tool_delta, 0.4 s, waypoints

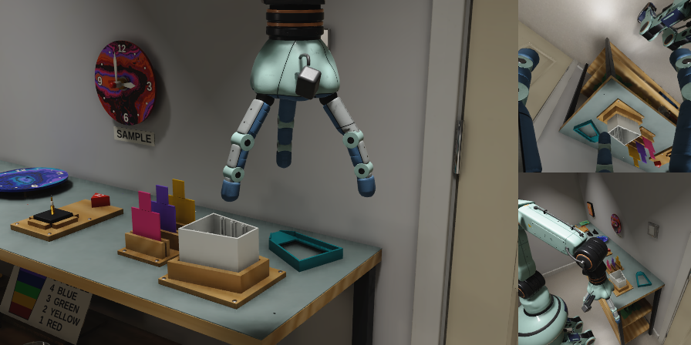R 36 202 697, 0 100 0, -91 0 42, 142, tips 0 -82 147, 71 41 147, -71 41 147. Base. Camera 472, 0 27 96, 100 1 0

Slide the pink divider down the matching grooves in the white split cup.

R503500499500500500500 B523491500
